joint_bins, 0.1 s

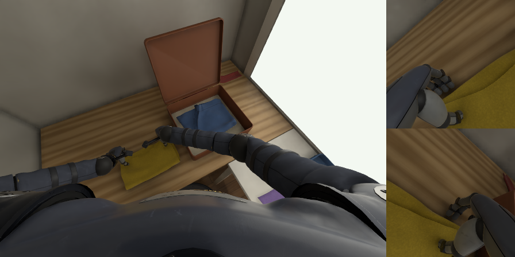R joints 38 -7 -88 58 17 -49 55, 426 170 824, -14 -1 -99, 86 50 -12, 47, tips 15 16 124, 24 78 126, 6 78 125, -10 40 66, -22 39 60. L joints 10 66 -72 104 -5 -46 110, 322 359 823, -8 -11 -99, -90 -42 12, 46, tips 15 -16 124, 21 -78 125, 4 -78 125, -12 -78 122, -28 -80 110. Torso joints 896. Base. Head 0 63. Camera 113 0 1587, 45 0 -89, 0 -100 0

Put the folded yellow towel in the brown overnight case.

128 128 128 126 128 129 128 125 128 128 128 128 128 128 128 128 128 128 128 128 128 128 128 127 127 128 127 127 128 129 124 128 128 128 128 128 128 128 128 128 128 128 128 128 128 128 128 128 128 128 128 128
